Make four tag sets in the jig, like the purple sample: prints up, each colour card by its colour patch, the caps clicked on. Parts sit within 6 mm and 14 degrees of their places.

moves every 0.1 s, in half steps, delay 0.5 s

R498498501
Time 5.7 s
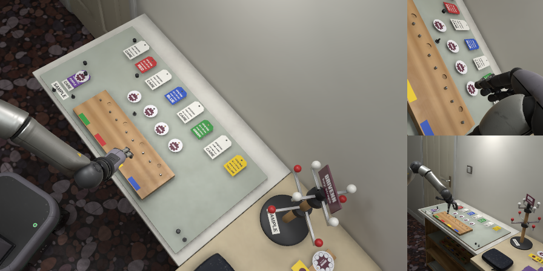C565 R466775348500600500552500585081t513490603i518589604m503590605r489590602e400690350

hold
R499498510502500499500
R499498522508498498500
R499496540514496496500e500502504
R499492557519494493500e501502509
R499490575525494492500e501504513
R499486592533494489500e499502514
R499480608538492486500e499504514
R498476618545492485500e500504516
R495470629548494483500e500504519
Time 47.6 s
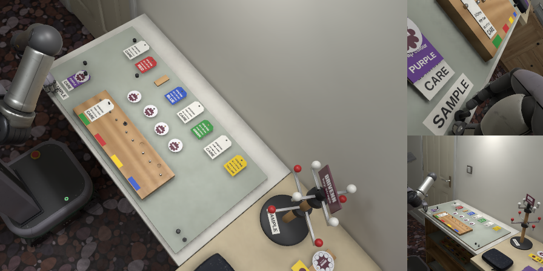C565 R396822443501600500563499422010t513522604i513554605m505536562r492534555e416727424

Rt500505500
Rt500501500i500498499r500500499
Rt500501499m500500499
R500494500
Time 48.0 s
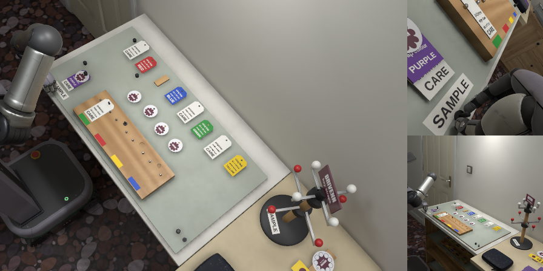C565 R396822443501600500563499422002t513528604i513548606m505537562r492534556e416727424

R500488500r500500499
R500472500m500500499
R499458498
R508444493
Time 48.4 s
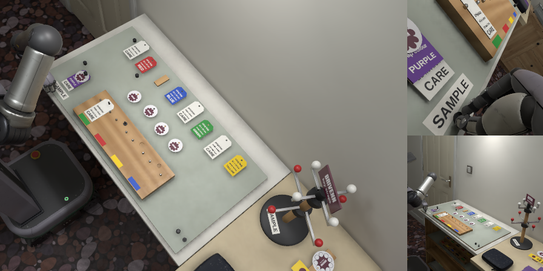C565 R396822443501600500563499422000t513530605i514545606m505537562r492534556e416727424

R523438484
R552444466
R579454448
R599470436
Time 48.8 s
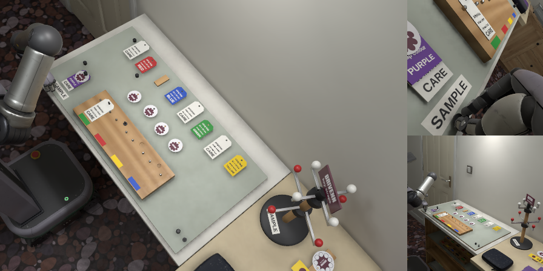C565 R396821443501600500563499422000t512528605i514543605m505537562r492534554e416726423

R610482427
R614492425
R615498424
R615500424
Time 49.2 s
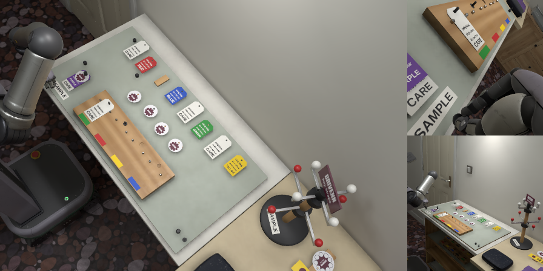C565 R399812441500600500563500422000t512528605i514543605m505537561r492534554e420721417

R615500424
R615500424
R615498424
R615498424e519510388
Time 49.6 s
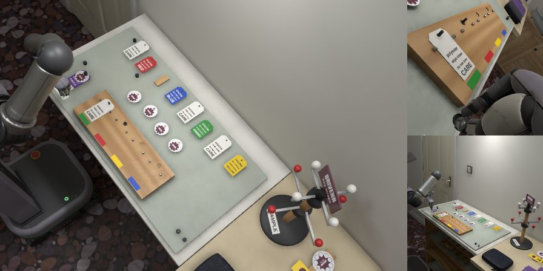C565 R415808430500600500563500422000t512528605i514543605m505537561r492534554e430717401

R616498426
R616498426
R616500426
R616500426
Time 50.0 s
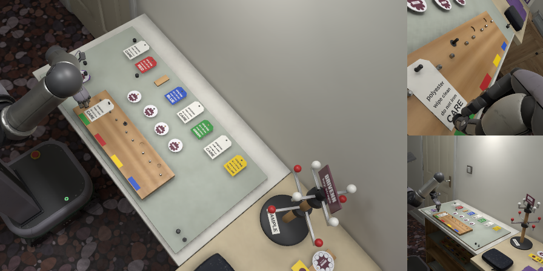C565 R434808418500600500563500422000t512528605i514543605m505537561r492534554e437717384

R616500426
R613500428
R606500432
R587506443
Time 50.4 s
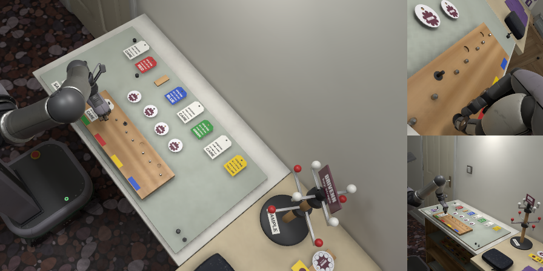C565 R452808406500600500563500422000t512528605i514543605m505537561r492534554e440719366

R566508458
R540508474
hold
hold
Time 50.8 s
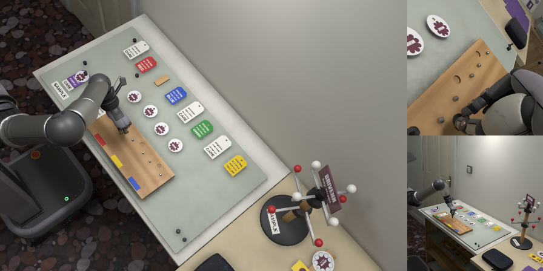C565 R470809395500600500563500422000t512528605i514543605m505537561r492534554e440723352

hold
hold
R502516499
R505532497
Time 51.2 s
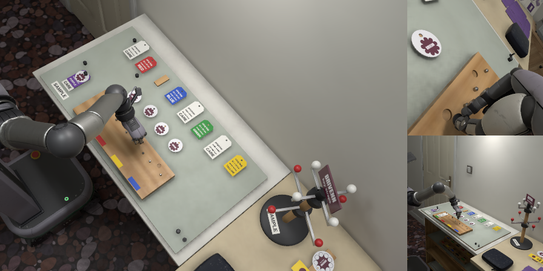C565 R482810387500600500563500422000t512528605i514543605m505537561r492534554e441727347

R505538497
R503534498
R501524502
R498518501
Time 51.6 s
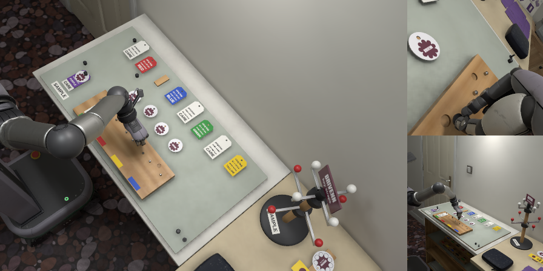C565 R483810386500600500563500422000t512528605i514543605m505537561r492534554e441727346

hold
hold
hold
R498500501
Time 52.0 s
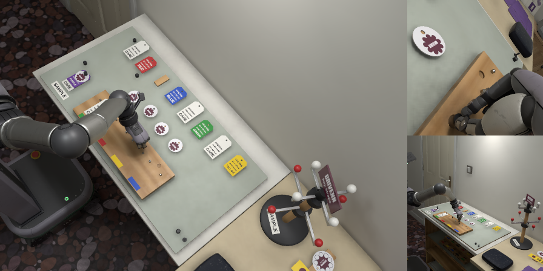C565 R484816386500600500563500422000t512528605i514543605m505537561r492534554e442729348

hold
hold
Rt501502500
R498496501t500501500
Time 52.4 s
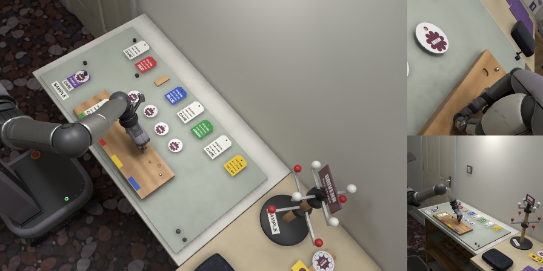C565 R484818386500600500563500422000t512528605i514543605m505537561r492534554e443730349

Rt500499500
Rt500498500i500503501
R498496501t500497500i499504501
Rt500496500i499506501
R498490501t500489500i498515500m500500501r500500501
R498484501t500482499i499522499
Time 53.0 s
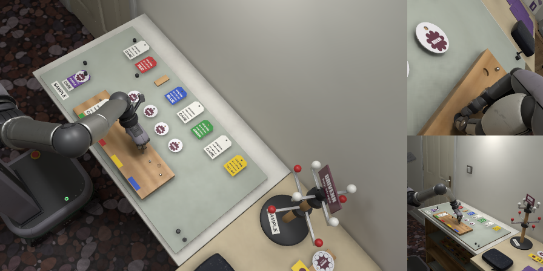C565 R484818386500600500563500422000t512528605i514543605m505537561r492534554e443730349

R498474501t500476500i499528499
R502470503t500482500i500522499
R517466517502500499500t500492499
R538466536t500499499
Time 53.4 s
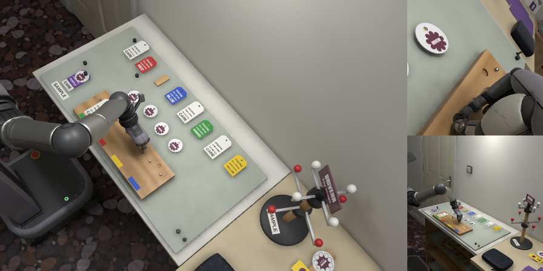C565 R484817386500600500563500422004t512525605i513546606m505537561r492534554e443729348

R562474556502500496500
R579482574501500495500
R590490584503500493500
R595494588503498493500
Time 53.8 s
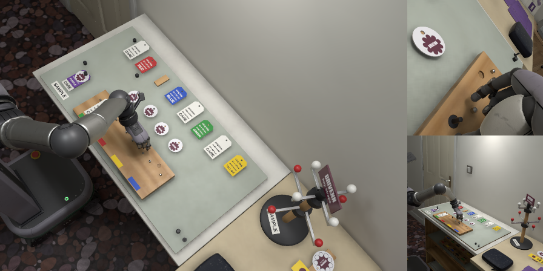C565 R484814386500600500563500422040t512503605i512573606m505537562r492534555e442728348

R596498590503498493500
R596498590505498492500
R595500588505500492500
R596500587505500492500
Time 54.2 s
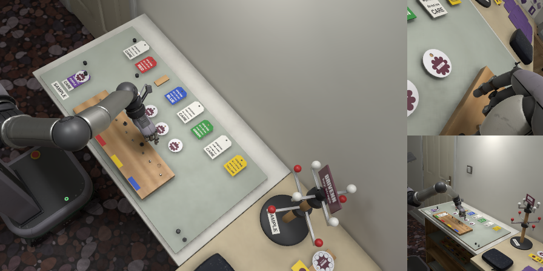C565 R492810392502600501563499422043t512502604i512577606m505537562r492534555e444727354

R592506583503500493500
R583512576503500493500
R564522560
R544528542501500495500
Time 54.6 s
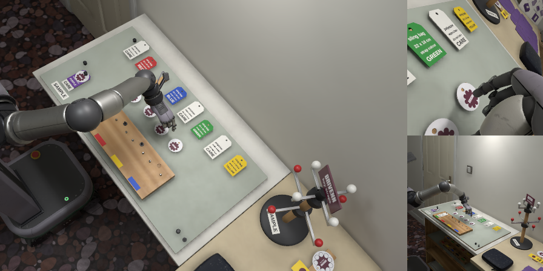C565 R507810406505600502563498422043t512502604i512577606m505537562r492534555e449731370

R523522523
hold
hold
hold
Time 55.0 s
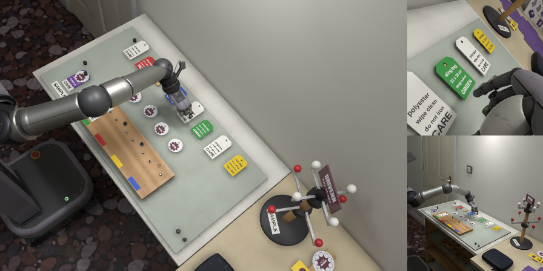C565 R522811419508600504563498422043t512502604i512577606m505537562r492534555e452741386

hold
hold
hold
hold
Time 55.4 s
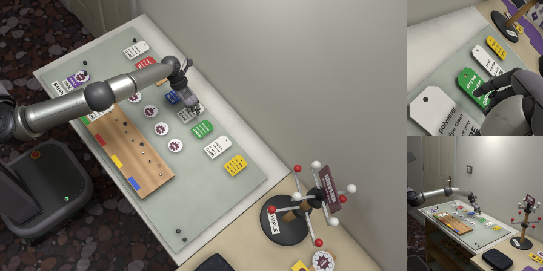C565 R528815424509599504562497422043t512502604i512577606m505537562r492534555e453750394

R497496499
hold
hold
R497496499
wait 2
R499514498
R499530498
R499542498
R499546498
R499538498
R497530499
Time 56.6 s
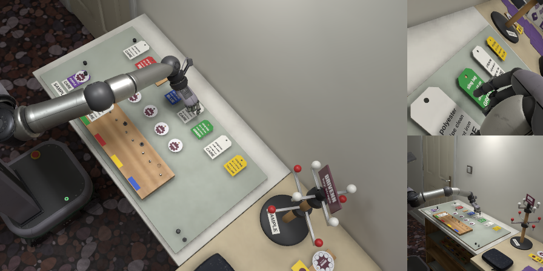C565 R528814424510599504563497422043t512502604i512577606m505537562r492534555e453750393

R498518501
hold
hold
hold
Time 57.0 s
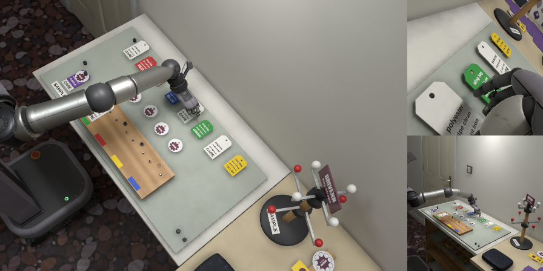C565 R528820424510599504562497422043t512502604i512577606m505537562r492534555e453753394

hold
Rt500506500i500493499
Ri500491499
Ri500496500
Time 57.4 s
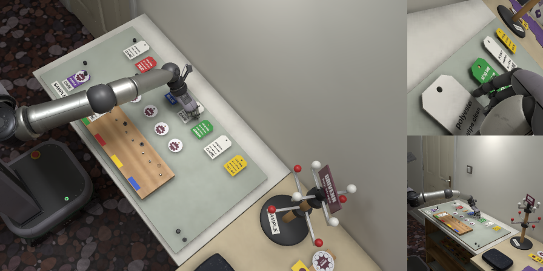C565 R528824424510599504563497422043t512502604i512577606m505537562r492534555e453756395

Rt500505500i500497500
Rt500502500i500497500
Rm500500499r500500499
R497494499
R497490499t501502500m500500498r500500498
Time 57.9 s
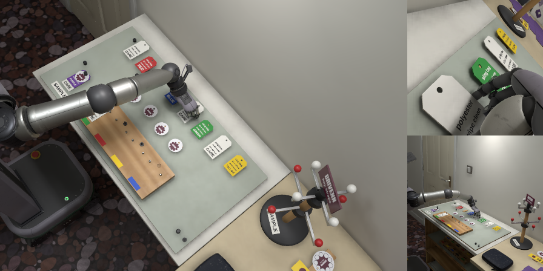C565 R528824424510599504563497422035t512506604i512571605m505537562r492534555e454756395

R497480499
R497470499
R491456496
R481444488
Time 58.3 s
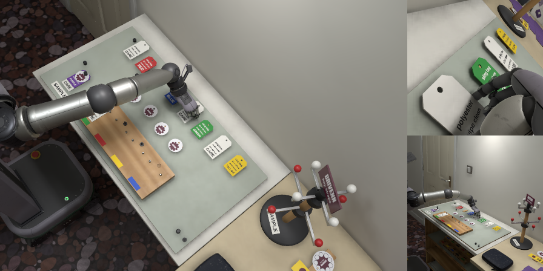C565 R528824424510599504563497422035t512506604i512570605m505537562r492534555e454756395

R462438472
R436444447
R410458428
R396476416
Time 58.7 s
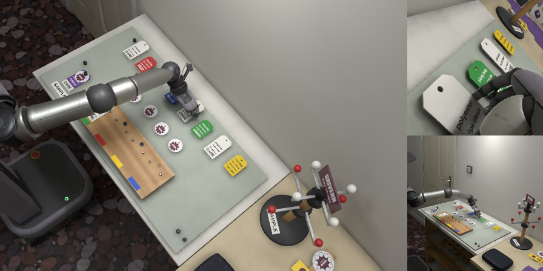C565 R528822424510599504562497422034t513506604i512570605m505537560r492534553e453754394

R387488412t499502500
R384496408
R383500409
R383500407
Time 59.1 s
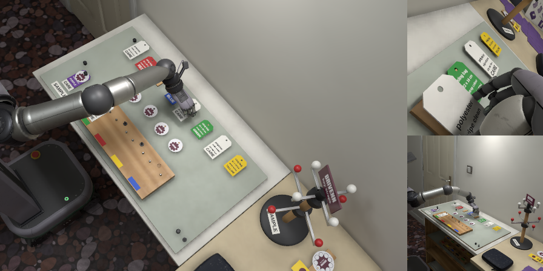C565 R523813419510599504563497422034t513506604i512570605m505537560r492534553e453744387

R384500408
R386500407
R388502411e448488398
R390502414e445490405
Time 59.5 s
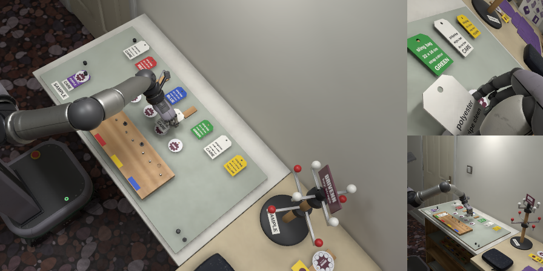C565 R506811405510599504563497422034t512506604i512570605m505537560r492534553e450732369

R402504426e440462447
R420508441e437426508
R444508457e446418542
R468504475e465440542
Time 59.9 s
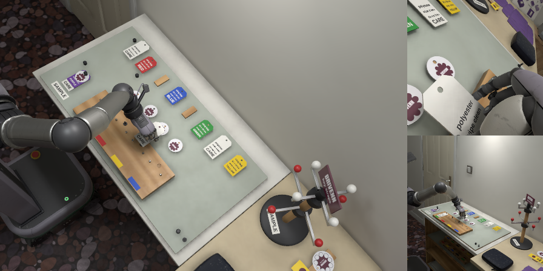C565 R488811391510599505563497422034t512506604i512570605m505537560r492534553e443728351

hold
hold
hold
hold
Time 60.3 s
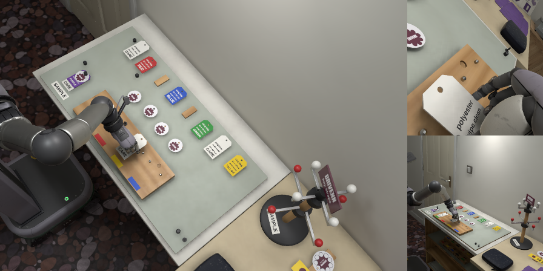C565 R474812379510599505563497423034t512506604i512570605m505537560r492534553e434723341

hold
R498498501
R499500503
R506506510497500499500
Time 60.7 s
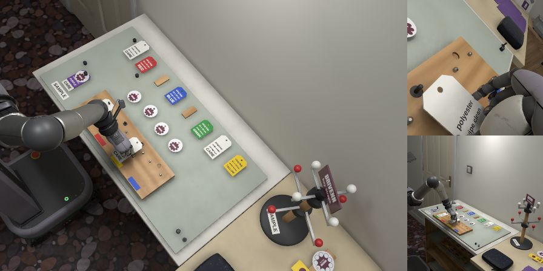C565 R471812377510599505563497422034t512506604i512570605m505537560r492534553e430715346

R514512520
R518518522496500500500
R517522517
R512520509
R507518500
R503514498
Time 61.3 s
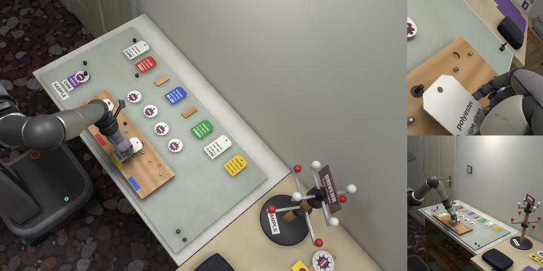C565 R472813377510599504563497422034t512506604i512570605m505537560r492534553e430715347

R502512499
R500510500
R498508501
R498506501
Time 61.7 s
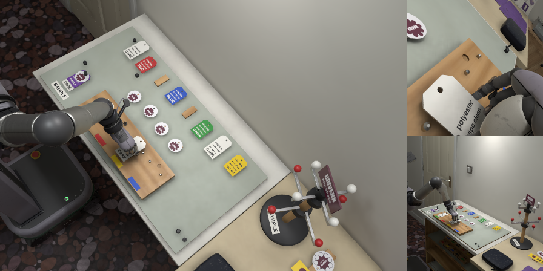C565 R474816380510600502562496422034t512506604i512570605m505537560r492534553e435717351

hold
hold
hold
hold
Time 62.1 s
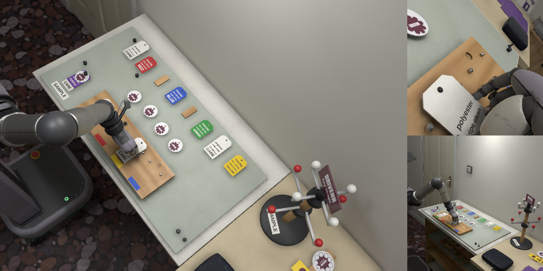C565 R475818379510600502563496422034t512506604i512570605m505537560r492534553e436719352

R498498501t500501500i500499500
hold
R498496501t500499500i500501500
R498494501t500498500i500502500
R498488501t500496500i500504500
R498482501t500495500i500505500
R498472501t500497500i500505500m500500501r500500501
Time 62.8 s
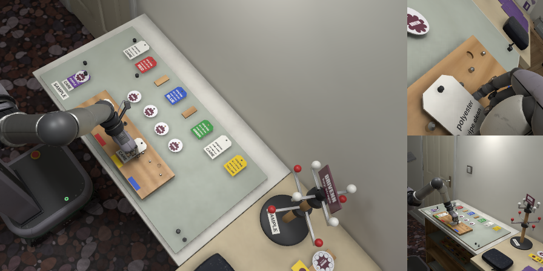C565 R475819379510600502563496422035t512506604i512570605m505537560r492534553e437719352

R502464503m500500502r500500502
R526460512t501500500
R557460524
R592468541
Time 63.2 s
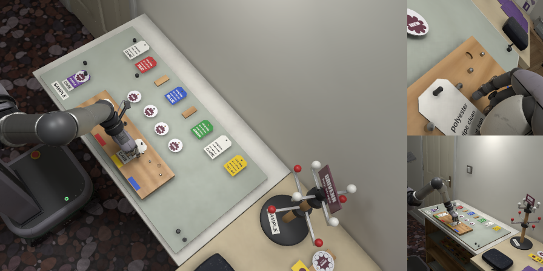C565 R475818379510600502563496422038t512504604i512573605m505537560r492534553e436719352

R617480551502500499500
R632490556
R637496558m500500501
R638498559
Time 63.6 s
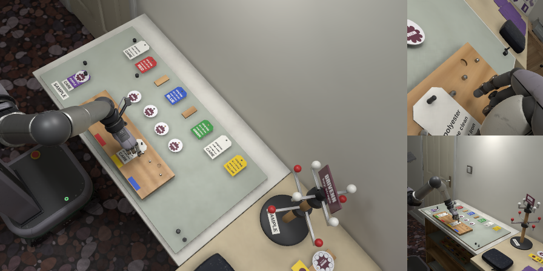C565 R477813380510600502563496422043t512501604i512577605m505537562r492534555e434717351

R638498559
R638498559503498498500
R638500559
R634504557
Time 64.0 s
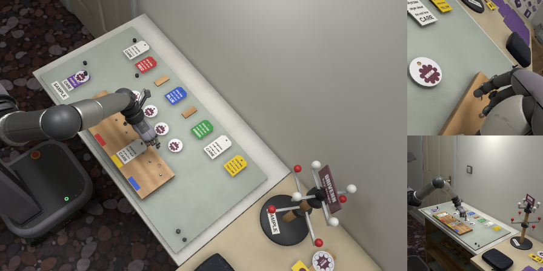C565 R494810387509600502562496422043t513502604i512577605m505537562r492534555e438719356

R626510555
R600522543502500499500
R571530532
R541526518
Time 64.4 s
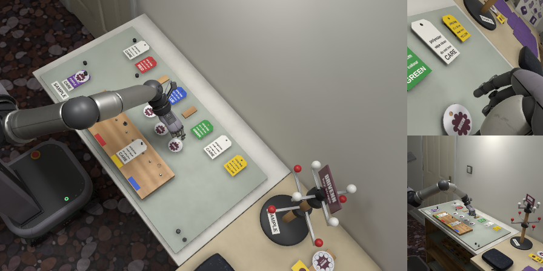C565 R516809396509600503562497422043t513502604i512577605m505537563r492534555e447728368

hold
hold
hold
hold
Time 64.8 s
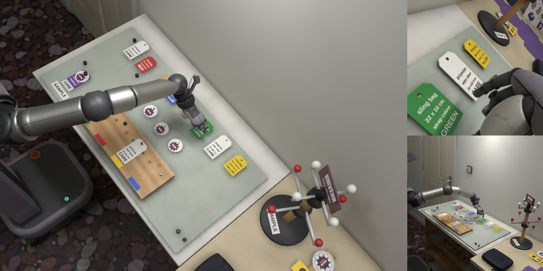C565 R535812404509600504563497422043t513502604i512577605m505537563r492534555e454743382

hold
R497514499
R497530499
R499542498
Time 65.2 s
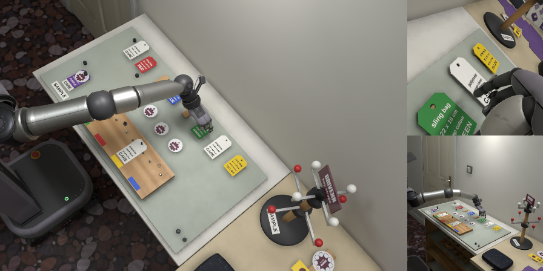C565 R539814406510599504563497422043t513502604i512577605m505537563r492534555e455751387

R500544500
R498538501
R498530501
R497518499
hold
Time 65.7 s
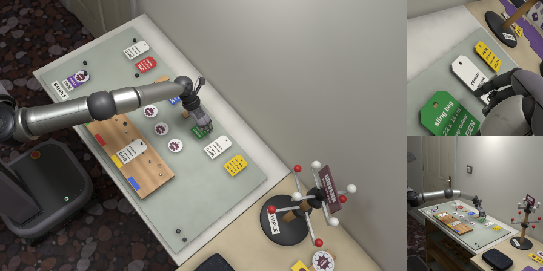C565 R539817406510599504563497422043t513502604i512577605m505537563r492534555e455753387

hold
hold
hold
Rt500505500i501495500
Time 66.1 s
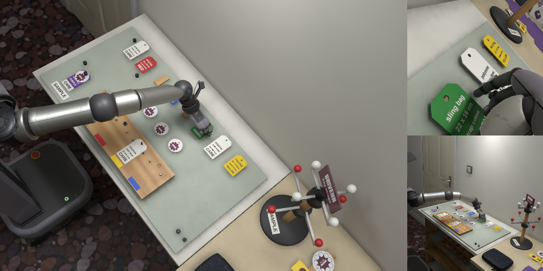C565 R540823406510599504563497422043t513502604i512577605m505537563r492534555e456757388

Rt500506500i501494500
Ri500494500
Rt500505500i500495500
Rt500501500m500500499
Rr500500499
Rm500500498
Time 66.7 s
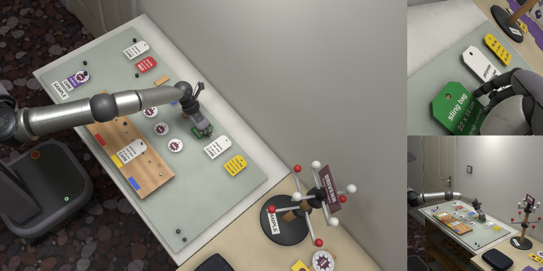C565 R540824406510599504563497422042t513502604i512576605m505537563r492534555e456758388

R497494502t500503500i500497500
R497486502t500504500r500500499
R496474500m500500499
R496462500t500503500
R484448500
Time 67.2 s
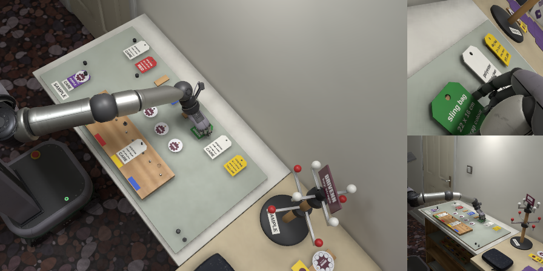C565 R540824406510599504563497422035t513506604i513571605m505537562r492534555e456758388

R465438504
R432440511
R397450515
R370468517
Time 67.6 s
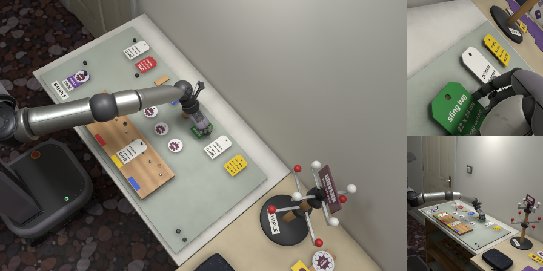C565 R539823406510599504563497422034t513507604i513570605m505537561r492534554e456757388

R357482518e460402464
R351492519
R349496521
R349498521
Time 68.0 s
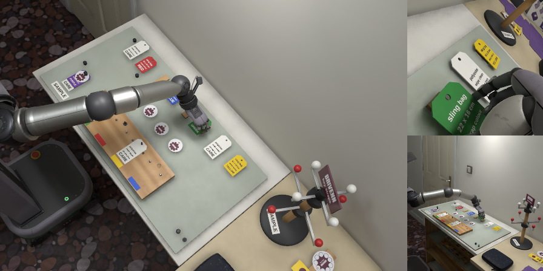C565 R536815407510599504563497422034t513507604i513570605m505537560r492534554e455747385

R349498521
R349500521
R349500521
R349500521
